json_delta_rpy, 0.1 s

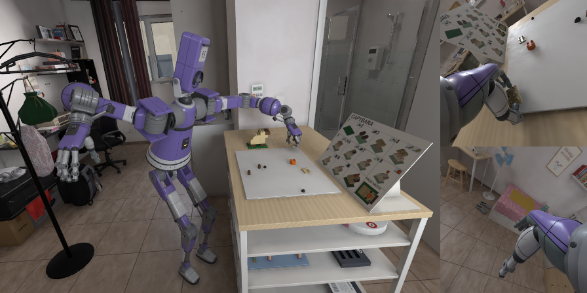R 209 -572 266, 0 0 -100, 54 -84 1, 96, tips 15 -12 123, 21 106 124, 4 106 125, -13 107 122. L 510 445 32, 0 0 -100, -85 53 0, 26, tips 17 -18 107, 17 -75 108, 6 -44 65, -10 -42 57. Base. Camera 911 -788 553, -57 73 -38, 80 60 -6

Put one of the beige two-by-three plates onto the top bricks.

{"left": {"position": {"x": 0.2, "y": 0.0, "z": 23.0}, "grip": 0.12, "middle": {"middle_x": 0.0, "middle_y": -1.0, "middle_z": -0.7}}}
